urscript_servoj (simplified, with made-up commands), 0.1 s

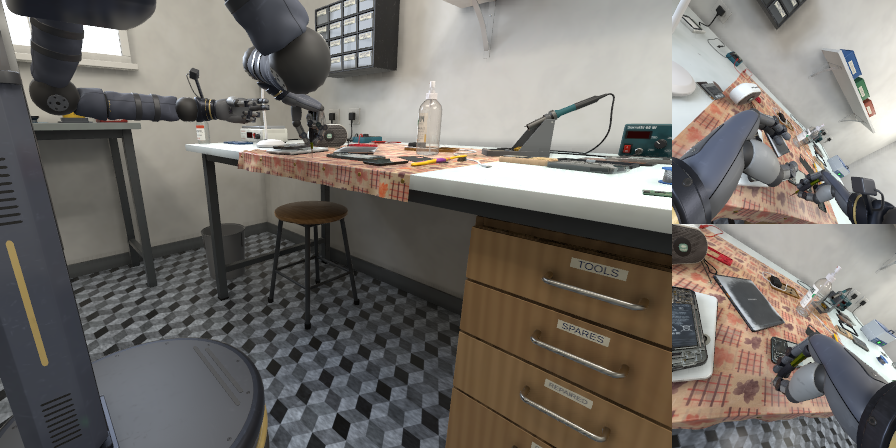R joints 37 9 -71 97 -8 -96 89, 501 20 809, 17 4 -98, 93 -35 15, 4, tips 16 36 124, 25 54 126, 6 55 125, -10 42 58, -21 41 53. L joints -17 27 6 103 121 -36 -4, 470 230 905, 29 -96 0, -96 -29 0, 35, tips 15 -22 124, 24 -72 125, 6 -72 125, -10 -40 66, -22 -39 59. Torso joints 703. Base. Camera -69 -724 856, 63 72 -29, 75 -66 0
right: servoj([0.6421, 0.1572, -1.2408, 1.7013, -0.1365, -1.6774, 1.5597])
right: rq_move(246)
right: set_thumb([0.016, 0.036, 0.124])
right: set_index([0.025, 0.054, 0.126])
right: set_middle([0.006, 0.055, 0.125])
right: set_ring([-0.010, 0.042, 0.058])
right: set_little([-0.021, 0.041, 0.053])
left: servoj([-0.2897, 0.4783, 0.1116, 1.7992, 2.1129, -0.6247, -0.0650])
left: rq_move(162)
left: set_thumb([0.015, -0.022, 0.124])
left: set_index([0.024, -0.072, 0.125])
left: set_middle([0.006, -0.072, 0.125])
left: set_ring([-0.010, -0.040, 0.066])
left: set_little([-0.022, -0.039, 0.059])
set_torso([0.703])
set_base([0.000, 0.000, 0.0000])

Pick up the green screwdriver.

right: servoj([0.6363, 0.1574, -1.2448, 1.6814, -0.1334, -1.6618, 1.5639])
right: rq_move(255)
right: set_thumb([0.016, 0.040, 0.123])
right: set_index([0.023, 0.050, 0.124])
right: set_middle([0.006, 0.052, 0.123])
left: servoj([-0.2852, 0.4806, 0.1087, 1.7963, 2.1115, -0.6228, -0.0610])
left: rq_move(163)
left: set_thumb([0.016, -0.022, 0.124])
left: set_index([0.024, -0.071, 0.125])
left: set_little([-0.021, -0.039, 0.059])
set_base([0.000, 0.000, 0.0003])
